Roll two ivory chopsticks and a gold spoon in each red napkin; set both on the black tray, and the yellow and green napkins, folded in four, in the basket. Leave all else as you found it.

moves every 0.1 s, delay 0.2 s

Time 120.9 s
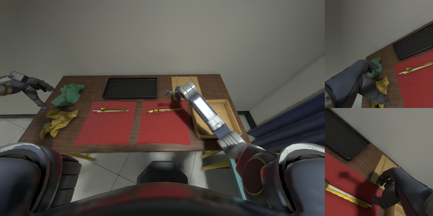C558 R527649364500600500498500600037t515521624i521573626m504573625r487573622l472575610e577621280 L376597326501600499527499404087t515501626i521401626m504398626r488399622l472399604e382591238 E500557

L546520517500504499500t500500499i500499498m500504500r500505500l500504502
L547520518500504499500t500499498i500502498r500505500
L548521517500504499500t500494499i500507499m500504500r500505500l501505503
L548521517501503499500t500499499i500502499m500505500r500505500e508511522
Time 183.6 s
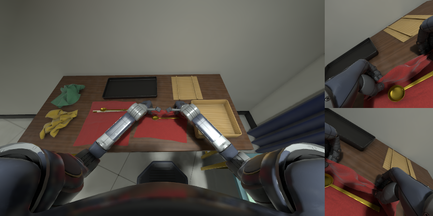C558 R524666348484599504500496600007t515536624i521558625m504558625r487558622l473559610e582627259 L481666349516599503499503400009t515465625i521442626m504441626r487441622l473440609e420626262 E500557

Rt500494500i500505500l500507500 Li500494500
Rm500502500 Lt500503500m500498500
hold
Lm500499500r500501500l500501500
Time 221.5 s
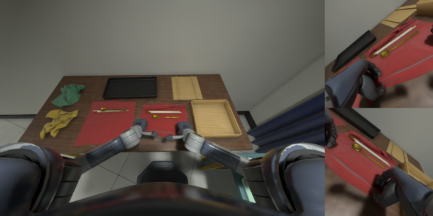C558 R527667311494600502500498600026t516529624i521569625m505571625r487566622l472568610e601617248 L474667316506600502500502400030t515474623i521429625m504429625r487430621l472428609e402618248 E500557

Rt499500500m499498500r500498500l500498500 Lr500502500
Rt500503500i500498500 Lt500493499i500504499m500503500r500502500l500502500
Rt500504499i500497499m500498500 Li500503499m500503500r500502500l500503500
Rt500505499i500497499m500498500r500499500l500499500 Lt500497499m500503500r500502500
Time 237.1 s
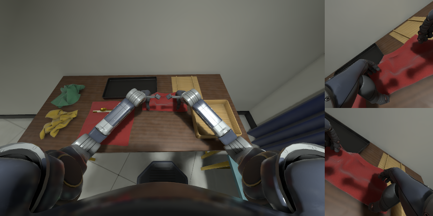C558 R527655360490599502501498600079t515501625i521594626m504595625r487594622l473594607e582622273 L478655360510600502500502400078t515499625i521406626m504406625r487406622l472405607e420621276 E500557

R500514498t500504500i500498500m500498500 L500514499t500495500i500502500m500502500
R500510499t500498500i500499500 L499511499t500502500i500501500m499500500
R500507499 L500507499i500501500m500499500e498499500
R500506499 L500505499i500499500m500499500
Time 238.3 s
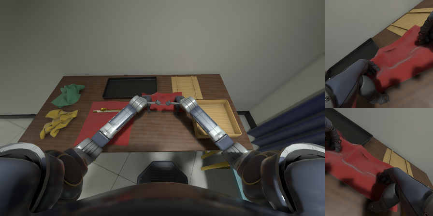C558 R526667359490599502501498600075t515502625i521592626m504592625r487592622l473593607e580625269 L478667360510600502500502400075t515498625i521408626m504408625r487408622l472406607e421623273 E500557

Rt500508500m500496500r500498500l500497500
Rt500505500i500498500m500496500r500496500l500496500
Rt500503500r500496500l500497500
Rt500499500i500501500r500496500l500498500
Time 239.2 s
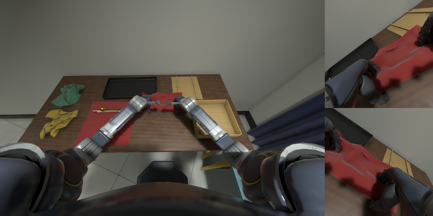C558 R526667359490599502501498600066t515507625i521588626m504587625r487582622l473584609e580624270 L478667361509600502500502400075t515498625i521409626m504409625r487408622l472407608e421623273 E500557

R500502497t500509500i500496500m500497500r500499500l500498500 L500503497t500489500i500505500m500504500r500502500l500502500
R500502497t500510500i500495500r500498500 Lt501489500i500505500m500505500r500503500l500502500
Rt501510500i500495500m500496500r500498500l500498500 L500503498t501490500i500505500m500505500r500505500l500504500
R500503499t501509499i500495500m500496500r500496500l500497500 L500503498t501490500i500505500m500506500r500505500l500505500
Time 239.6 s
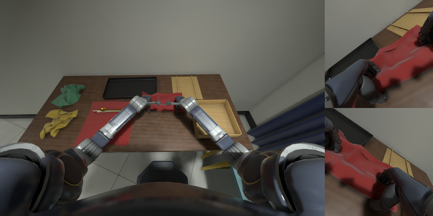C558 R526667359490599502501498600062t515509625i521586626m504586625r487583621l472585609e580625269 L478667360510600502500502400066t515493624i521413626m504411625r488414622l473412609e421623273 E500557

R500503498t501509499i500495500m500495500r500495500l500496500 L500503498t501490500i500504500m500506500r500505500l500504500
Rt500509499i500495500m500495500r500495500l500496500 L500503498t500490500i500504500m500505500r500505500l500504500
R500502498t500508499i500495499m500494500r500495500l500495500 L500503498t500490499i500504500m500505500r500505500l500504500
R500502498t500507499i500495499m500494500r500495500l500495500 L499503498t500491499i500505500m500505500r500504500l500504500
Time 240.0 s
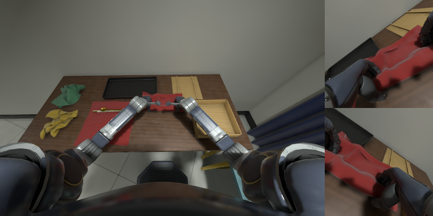C558 R526667358490599502501498600051t515516624i521581626m504582625r487580622l472582609e580625269 L478667359510600502500502400055t515488624i521419626m504416625r488419622l473418609e421623272 E500557

R500502497t500506499i500496499m500494500r500495500l500495500 L499503498t501491499i500505500m500505500r500504500l500505500
Rt500505500i500497500m500495500l500496500 L500503497t501493499i500505499m500506500r500505500l500505500
R500502496t500504500i500497500m500495500r500497500l500497500 L500503496t500493499i500505499m500506500r500505500l500505500
Rt500504500i500497500m500496500r500497500l500497500 Lt500494499m500506500r500504500l500504500
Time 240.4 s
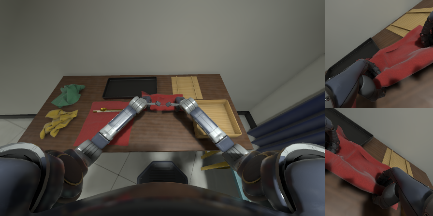C558 R526667357490599503501497600035t516526623i521574625m504576625r487573622l472575609e580625267 L478667359509600503500503400040t515478624i521425626m504422625r488425622l473423609e421624271 E500557

R500502497t500504499i500496500m500495500r500496500l500496500 L500503496i500503500m500505500r500503500l500503500
R500502497t500504499i500496500 Lt500496500i500503500m500505500r500503500l500503500
Rt500504499m500496500r500497500l500497500 Li500503500r500503500l500503500
R500502497i500497499m500496500r500497500 L500502497t500496500i500503500m500504500r500503500l500503500
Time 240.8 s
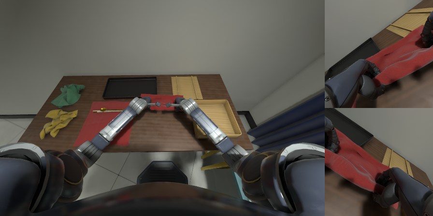C558 R526667357490599503501497600026t516530623i521570625m504571624r487569622l473570609e580626266 L478667358509600503500503400028t516472623i521430625m504427625r488431622l472429609e422624270 E500557

Rt500503500r500497500l500498500 Lt500496499i500503499m500504500r500503500l500503500
Ri500498500m500497501l500498500 Lt500496499i500503499m500504500r500503500l500503500
Li500502500r500503500
Rt499500500r500498500l500498500 Lt500499500
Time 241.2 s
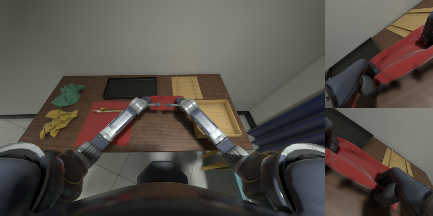C558 R527667356490599503501497600019t516533622i521566624m504567624r487565622l473568609e580626266 L478667358509600503500503400021t516469623i521434625m504431624r488434622l472433609e422624270 E500557

Rt499499500r500498500l500497500 Lt500501501i500500501r500503500l500501500
Rt500498501r500498500 Ll500502500
Rt500497501i500501501 Lt500501500
Rt500497501 Lt500501500m500502501r500503499l500502500
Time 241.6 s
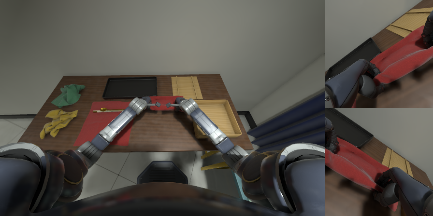C558 R527667356490599503501497600017t515533623i521565625m504566624r487563622l473565609e580626266 L478667358509600503500503400020t515469623i521435625m504433624r488436622l472435609e422624270 E500557

Rr500499500 Lt500501500
Rm500499501l500499500 Lt500501500
Rr500499500 L500503498
hold
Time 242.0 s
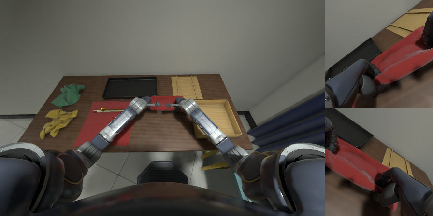C558 R527667356490599503501497600020t515531624i521566625m504566624r487562622l473563609e580626266 L478667358509600503500503400021t515471624i521435625m504435625r488438622l472437609e422624270 E500557

Rr500499500 Li500499500
Lt500496500i500502500m500501500
Ri500499500r500503500l500503500 L500503497t500494499i500503499m500502500
R499502497t500501500i500498499r500499500l499500500 Lt501492498i500504499
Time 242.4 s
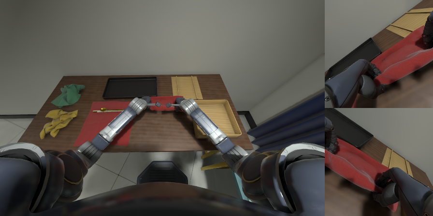C558 R527667356490599503501497600021t515530624i521566625m504565625r487561622l473563609e580626266 L478667358509600503500503400022t515472624i521435625m504435625r488439622l472438609e422624270 E500557

Rt500506499i500496499m500499500r500499500l500499500 Lt501492498i500503499m500503500r500502500l500501500
Rt501509498i500495499m500498500 L500503498
L500503498499500499500
R500502498t500505499m500498500r500499500l500499500 L500503497t500493499i500502500
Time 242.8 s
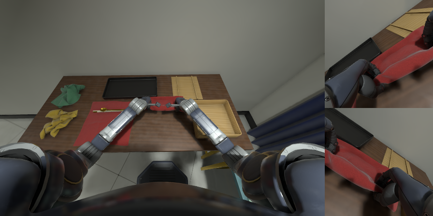C558 R526667356490599503501497600016t515533623i521563625m504565625r487561622l472563609e580626266 L478667357509600503500503400017t515469623i521438624m504437625r487437622l472438609e422625270 E500557

R500502497t500505499i500497500r500498500
Rm500498500l500499500 Lt500492498r500503499
Rt500506498i500496499r500497499l500499500 Li500503500m500503500l500501500
Rm500497500l500498500
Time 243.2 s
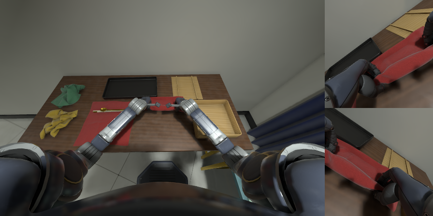C558 R526667356490599503501497600013t516536623i521562625m504564625r487561622l473562609e580626266 L478667357510599503499503400016t515469624i521438625m504437625r487437622l472439609e422625269 E500557

Rr500497499 Lt501492498i500503499
Lt501491498m500503499l500501500
hold
hold
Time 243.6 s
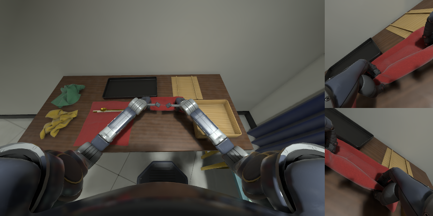C558 R526667356490599503501497600012t516535623i521561625m504562625r487560622l473560609e580626266 L478666357510599503499503400016t515468624i521439625m504437625r487438622l472439609e422625269 E500557

hold
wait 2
R500501498 L500502497
R500499498 L500500497
R500496498 L500497496
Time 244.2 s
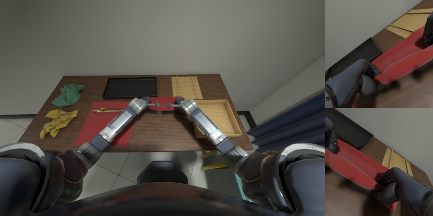C558 R526667356490599503501497600012t516535623i521561625m504562625r487560622l473560609e580626266 L478667357510599503499503400015t515468624i521439625m504437625r487438622l472440609e422625269 E500557

R500493498 L500494496t501493498
R500492498 L500493495t500495499i500502500m500502500r500502499
R500491498i500496499 L500492495m500502500
R500491496 L500492493t500497500i500501500m500502500l501501500
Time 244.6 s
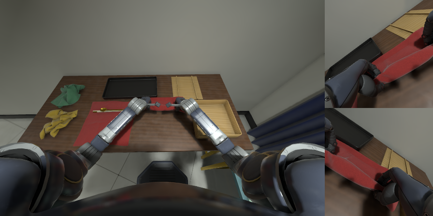C558 R526665355490599502501498600012t516535623i521561625m504562625r487560622l473560609e580626265 L478665356510599502500502400011t516465623i521440624m504438625r487439621l472440609e421625268 E500557

R500492493 L500492492t500496499i500502499
R500492490 L500492489t500496498i500503499m500502499l500502500
R500491488 L500492487t500496499m500502500l500502500e498501494
R500491487 L500492486t500498500i500502500
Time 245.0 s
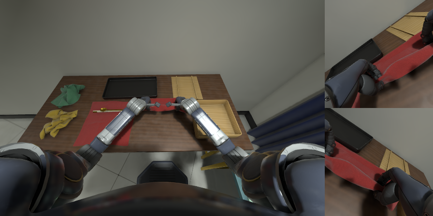C558 R526661353490599502501498600011t516535623i521561625m504561625r487559622l473560609e580626265 L478662353510599502500502400004t516460622i521442624m504441625r487440621l473441609e422625266 E500557

R500492486 L500492487
R500494486e499502491 L500493487t500499500i500502500m500501500l500501500
R500495487 L500494488t500498500m500502500
R500495491 L500495491l500502500
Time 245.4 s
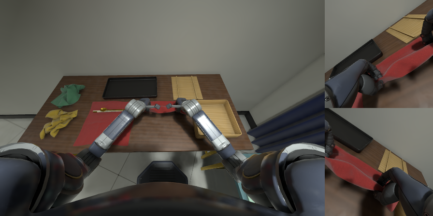C558 R526658348489599502501498600011t516535623i521562625m504561625r487559622l473560609e579628260 L478658348510599502500502400000t516458622i521444624m504442625r487440621l473443609e422626263 E500557

R500496494 L500497494t500497499i500502499
R500499496 Li500503499m500502499l500502500
hold
hold
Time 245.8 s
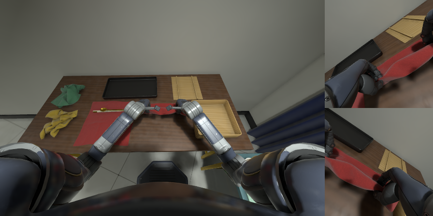C558 R526656345490599502501498600012t516535623i521562625m504561625r487559622l473560609e578629257 L478657344510599502500502400000t515457622i521444624m504444625r487440621l472445609e422628260 E500557

R500499499
hold
R500499498502499500500 L500499498502500500500
R501499498503499500500 L500499497503500500500
R501500496505500499500 L499499496505500500500
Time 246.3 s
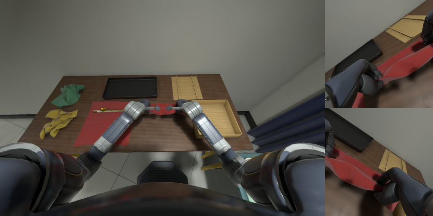C558 R526656344490599503501498600012t516535623i521562625m504561625r487559622l473560609e578629257 L478657344510599502500502400000t515458622i521444624m504445624r487440621l472446609e422628259 E500557

R500499495508500500500 L500499496508500500500
R500497495511500500500 L500498495511500500500
R500496496512501500500 L500497495512500500500
R500498495513501500500 L500497495513500500500
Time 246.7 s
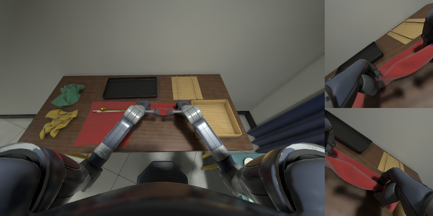C558 R527656343490599512500488599012t516535623i521562625m504561625r487559622l473560609e574631249 L478656344510599512500512401000t515458622i521444624m504445624r487440621l472446609e424629253 E500557

R500499494514500500500r500498500 L500499494514500501500
R500499493514499500500e529488494 L500499494514500500500
R499499493513500500500e526488497 L501499493513500500500e479490495
R499499493513500500500e521489499 L501499493513500500500e480489499
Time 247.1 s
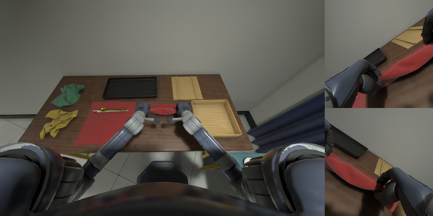C558 R527655343490594532501468595012t516535623i521562625m504561625r487559622l473560609e582628243 L478655343509594532500532405000t515457622i521444624m504445624r487440621l472446609e419628245 E500557

R500499494512500500500t500507498e517490499 L500499494512500500500e482490501
R501499496511500500500e512493500 L500499496510500499500e487493501
R500499497509500500500e508495500 L500499496509500499500e491495501
R499499497506500501500 L500499497507500500500e493496502
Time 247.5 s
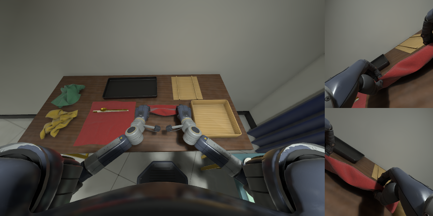C558 R527655341491587549500451587011t516535623i521561625m504561625r487558622l473560609e591623242 L478655341510587549500549413000t515457622i521444624m504445624r487440621l472446609e411624244 E500557

R499499497504500501500m500498499e505497503 L500499497504500500500
Re505497504 L500499498502500500500
hold
hold
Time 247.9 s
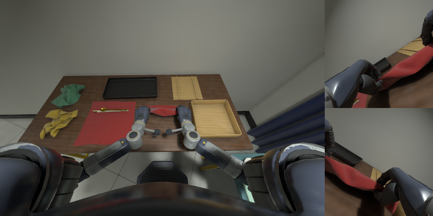C558 R526654340490582556500444583011t516536623i521561625m504562625r487558622l473560609e594622242 L478654340510582556500556417000t515457622i521444624m504445624r487440621l472446609e408622245 E500557

hold
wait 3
R500499499501500500500
Le498499503
R501499499501500499500 L500499499501500500500
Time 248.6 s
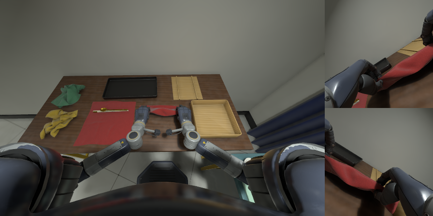C558 R526654340490582556501444583011t516536623i521560625m504561625r487558622l473560609e595621243 L478654340510582556500557418000t515457622i521444624m504445624r487440621l472446609e408622245 E500557

R501497498502500499500e505497505 L500498498503500500500e495497506
R500495497505500500500e507496507 L500496497505500500500e493496507
R500494497506500500500e506496506 L500494497506500500500e494496506
R500494497507500500500e505496505 L499493497507500500500
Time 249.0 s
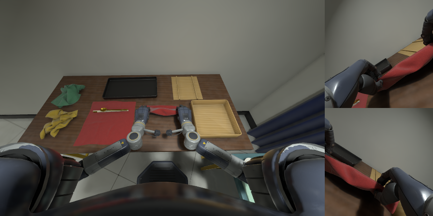C558 R527653340490581558500441581010t516536623i521560625m504561625r487558622l473560609e596621243 L478654340510580559500559419000t515457622i521444624m504445624r487440621l472446609e407621246 E500557

R500493497508500500500e505496506 L500493497507500500500
R500493497508500500500l500499500e505496507 L500493497507500500500
R500494497506500500500e505496507 L500494497507500500500
R500495497505500500500i500499500e503498505 L500495497505500500500
